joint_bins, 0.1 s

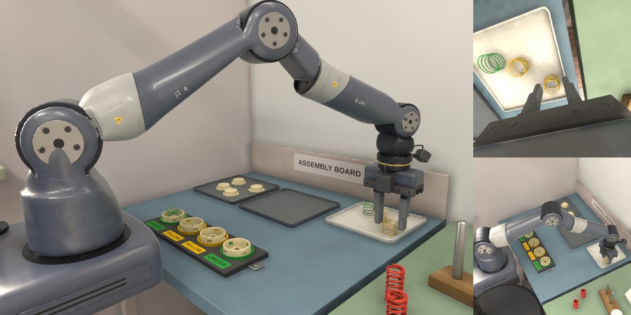R joints 23 71 45 0 65 -23, 638 -240 32, 0 1 -100, 0 -100 -1, 42. Torso joints 522. Base. Camera -101 -600 365, 63 74 -23, 76 -65 -4

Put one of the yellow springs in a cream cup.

128 128 128 128 128 128 70 128 128 128 128
